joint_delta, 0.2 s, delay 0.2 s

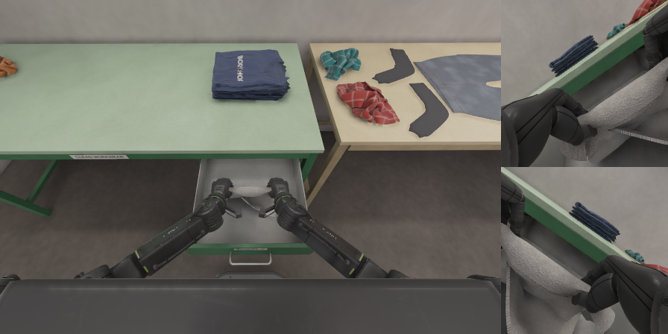R joints 3 23 -46 95 -31 -40 74, 463 -75 724, 34 18 -92, 94 1 34, 5, tips 14 25 105, 18 44 106, 3 42 106, -11 40 103, -24 40 92. L joints 5 25 -50 96 -32 -42 78, 461 77 723, 34 -17 -93, -94 0 -34, 6, tips 15 -27 105, 19 -45 106, 7 -45 106, -10 -40 102, -23 -40 92. Torso joints 755. Base. Head 0 57. Camera 122 0 1411, 54 0 -84, 0 -100 0

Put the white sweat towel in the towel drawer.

R497488501466489520511495t504543476i497475487m502487493r500499500l500500500 L496488501466490520511494t503460478i497525487m497512493r501505498l500500500 B500500500
